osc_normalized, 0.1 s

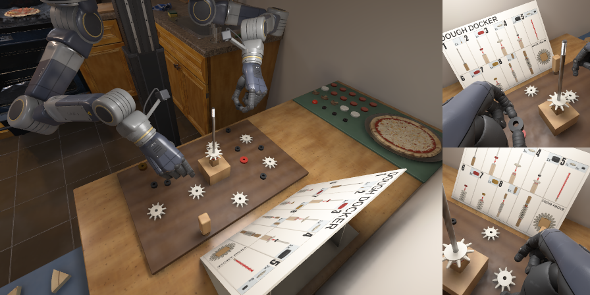R 530 -112 131, -5 38 -92, 99 12 0, 31, tips 15 15 125, 15 78 125, 7 43 73, -10 41 64, -22 40 58. L 473 112 214, -6 -40 -91, -99 14 0, 8, tips 17 -30 106, 18 -62 108, 6 -44 68, -10 -41 60, -21 -40 54. Base. Camera 878 -225 584, -57 39 -72, 55 84 2

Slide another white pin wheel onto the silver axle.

[0.028, -0.136, -0.056, 0.009, 0.008, 0.085, 0.36, 0.000, 0.000, 0.000, 0.000, 0.000, 0.000, 0.000, 0.000, 0.000, 0.000, -0.002, 0.009, 0.004, -0.004, 0.006, 0.063, -0.077, 0.089, 0.000, 0.000, 0.000, 0.89, 0.000, 0.000, 0.000, 0.000, 0.000, 0.000, 0.000, 0.000, 0.000, 0.000, 0.000, 0.000, 0.000, 0.000, 0.000, 0.000, 0.000, 0.000]
